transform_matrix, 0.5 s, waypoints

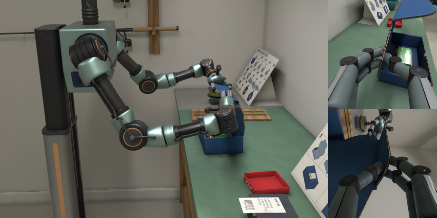R 591 -101 229, 21 98 4, -17 0 99, 0, tips 0 -6 145, 12 14 148, -12 6 145. L 626 156 178, 25 -91 -34, -97 -26 -2, 0, tips 0 8 145, 12 -5 146, -12 -9 146. Base. Camera 319 -1524 664, 1 95 -31, 100 -2 -2
right matrix: -0.963 -0.170 0.207 0.591 0.210 0.000 0.978 -0.101 -0.166 0.985 0.036 0.229; gripper: 0.000; thumb: 0.000 -0.006 0.145; index: 0.012 0.014 0.148; middle: -0.012 0.006 0.145
left matrix: 0.067 -0.965 0.252 0.626 -0.329 -0.260 -0.908 0.156 0.942 -0.022 -0.335 0.178; gripper: 0.000; thumb: 0.000 0.008 0.145; index: 0.012 -0.005 0.146; middle: -0.012 -0.009 0.146
base: 0.000 0.000 0.000

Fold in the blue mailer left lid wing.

right matrix: -0.738 -0.657 0.155 0.593 0.208 -0.002 0.978 -0.101 -0.642 0.754 0.138 0.210; thumb: 0.000 0.013 0.135; index: 0.012 -0.009 0.138; middle: -0.012 -0.001 0.142
left matrix: 0.070 -0.965 0.252 0.626 -0.329 -0.260 -0.908 0.156 0.942 -0.020 -0.336 0.178; thumb: 0.000 -0.010 0.136; index: 0.012 0.010 0.139; middle: -0.012 0.007 0.139
